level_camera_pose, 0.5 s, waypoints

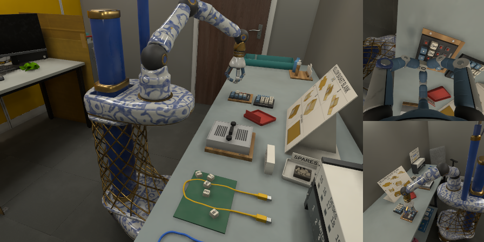R 318 432 1279, -1 100 -1, 84 0 -53, 18, tips 0 -18 132, 14 8 132, -16 8 132. Base. Camera 521, 1 48 88, 100 -2 0
R580608570499600499584500447018t500500500i500500500m500500500 B500500500

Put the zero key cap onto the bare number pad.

R582620577500600500585500447003t500501499i497499499m504499498 B499500500
